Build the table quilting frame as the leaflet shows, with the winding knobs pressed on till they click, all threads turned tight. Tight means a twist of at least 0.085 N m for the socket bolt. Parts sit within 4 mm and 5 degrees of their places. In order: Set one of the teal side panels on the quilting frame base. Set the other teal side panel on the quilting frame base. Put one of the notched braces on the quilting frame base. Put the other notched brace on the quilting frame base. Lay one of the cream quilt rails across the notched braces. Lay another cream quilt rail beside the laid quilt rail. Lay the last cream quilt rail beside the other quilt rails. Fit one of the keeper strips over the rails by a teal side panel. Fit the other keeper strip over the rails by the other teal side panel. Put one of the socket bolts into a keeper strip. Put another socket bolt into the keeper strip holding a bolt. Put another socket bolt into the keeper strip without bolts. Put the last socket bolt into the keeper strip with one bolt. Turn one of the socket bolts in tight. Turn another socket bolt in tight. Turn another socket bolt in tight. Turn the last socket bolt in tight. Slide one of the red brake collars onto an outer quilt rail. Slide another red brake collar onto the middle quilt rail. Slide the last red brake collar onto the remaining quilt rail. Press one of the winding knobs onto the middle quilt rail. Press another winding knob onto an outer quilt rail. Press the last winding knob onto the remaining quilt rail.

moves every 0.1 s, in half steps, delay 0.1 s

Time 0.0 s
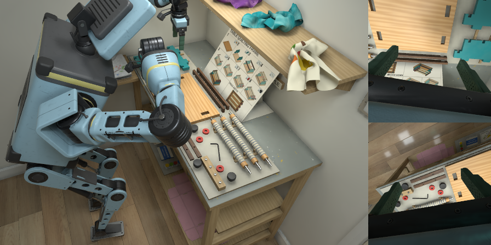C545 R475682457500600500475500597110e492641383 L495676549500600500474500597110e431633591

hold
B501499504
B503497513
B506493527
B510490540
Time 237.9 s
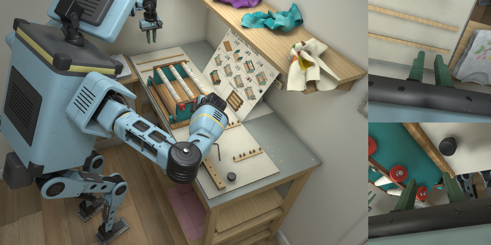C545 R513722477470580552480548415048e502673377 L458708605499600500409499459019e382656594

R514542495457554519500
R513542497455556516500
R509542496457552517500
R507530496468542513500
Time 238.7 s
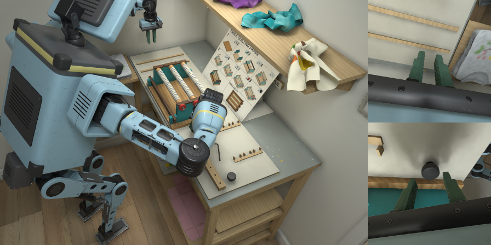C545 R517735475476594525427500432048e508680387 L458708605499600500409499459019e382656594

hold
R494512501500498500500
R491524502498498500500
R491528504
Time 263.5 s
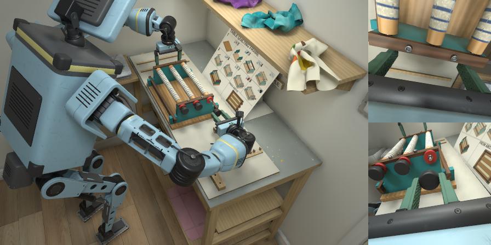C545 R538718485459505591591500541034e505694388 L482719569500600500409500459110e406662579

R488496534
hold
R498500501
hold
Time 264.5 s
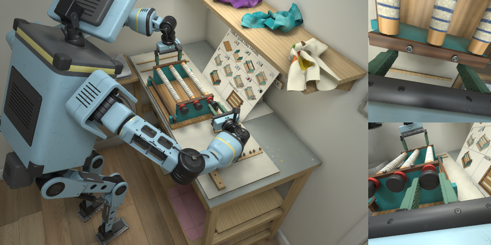C545 R536718492459499591591500541034e505697390 L482719569500600500409500459110e406662579

R496498509
R496500509
R496500509 L500500498
R496500509 L501500496
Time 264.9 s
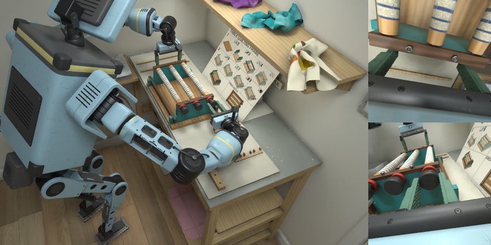C545 R535717494459499591591500541034e505697391 L482719569500600500409500459110e406662579

R496500509 L503500495
R495500511 L503500495
R494500515 L504500491
R492500517 L505500489
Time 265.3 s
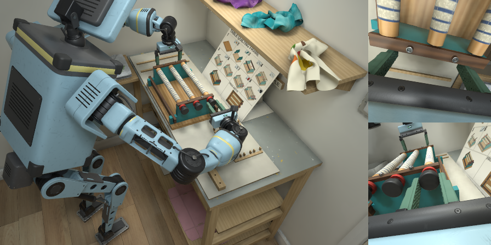C545 R534717495459499591591500541034e505698391 L483719569499600501409500458110e406662579

R490500518 L505500487
R489500520 L506500485
hold
R490500516
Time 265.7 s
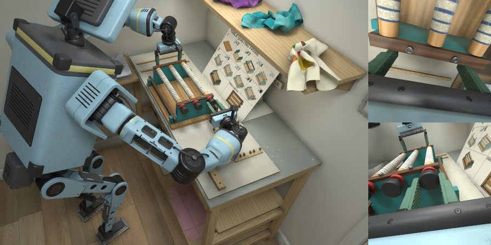C545 R534717495459500591591500541034e505698392 L482719569499600502409500458110e406662578

R493500513 L505500487
R494500509 L505500489
R495500505 L502500492
R498500501 L501500494
R499500498 L500500498
R501500494 L500500500
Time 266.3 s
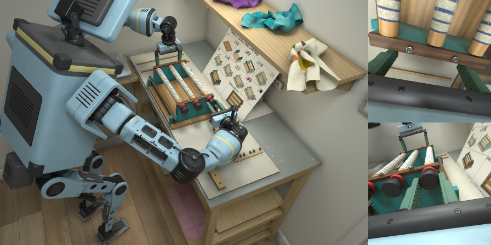C545 R535717495459499591591500541034e505698391 L483719569499600501409500458110e406662579

R504500491 L500500502
R504500491
hold
hold
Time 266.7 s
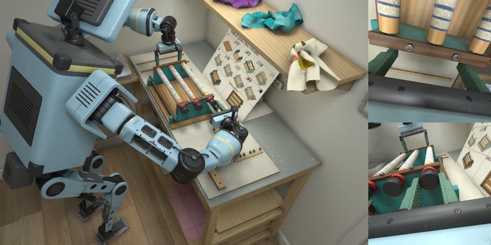C545 R535717494459499591591500541034e505697391 L482719569500600500409500459110e406662579

hold
R500502498500500502522
hold
R501502496500500500500
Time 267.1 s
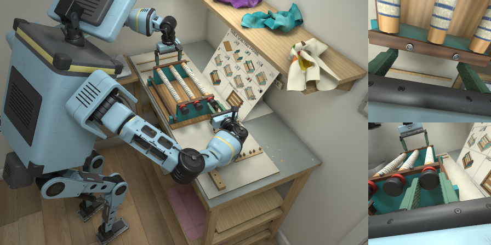C545 R535717493459499591591501541049e505697391 L482719569500600500409500459110e406662579

R500500498
hold
hold
R504500491 L496490507
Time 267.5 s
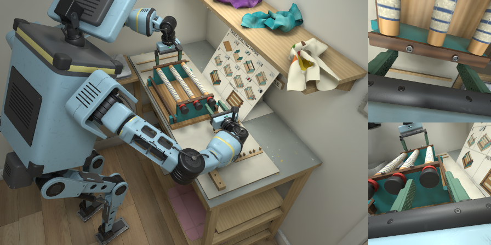C545 R535717493459499591591500541056e505697391 L482719569500600500409500459110e406662579

R513498472 L491472522
R519488455495500497500 L484450535
R523474448483500492500 L480434542
R525460446474500488500 L482434541
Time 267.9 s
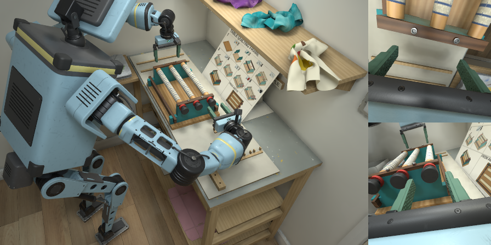C545 R539715485459506591591500541056e505692386 L479710576500600500409500459110e402657582

R523454446470500487500 L486448532
R519458453472500489500 L492470519
R514466466480500491500 L496488507
R511480480487500495500
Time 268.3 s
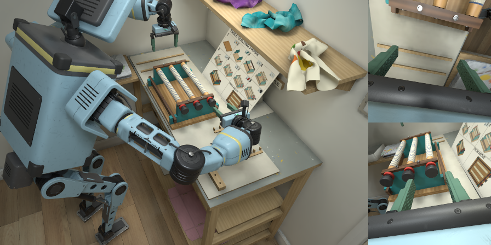C545 R543706475461527588591500540056e504680380 L477702580500600500409500459110e401653582

L502500500
hold
hold
R500500500
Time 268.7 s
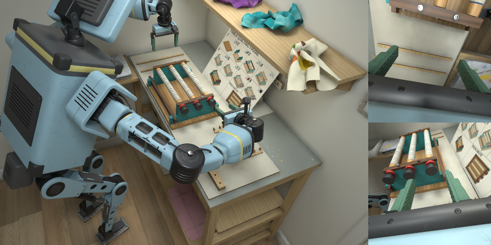C545 R544705474461529587591501541056e504679380 L477702580500600500409500459110e401653582

hold
hold
hold
hold
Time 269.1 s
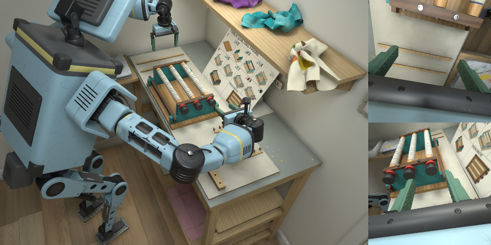C545 R544705474461529587591501541056e504679380 L477702580500600500409500459110e401653582

hold
hold
hold
hold
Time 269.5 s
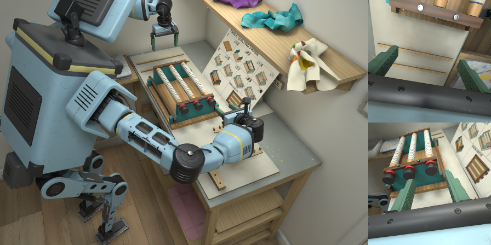C545 R544705474461529587591501541056e504679380 L477702580500600500409500459110e401653582

done
